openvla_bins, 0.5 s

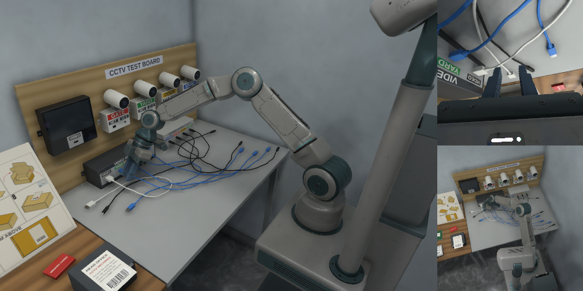R -332 107 1066, -46 88 14, 61 42 -67, 28. Base. Camera 717, 3 -86 -51

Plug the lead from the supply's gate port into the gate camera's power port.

100 159 75 128 69 96 65 128 128 128
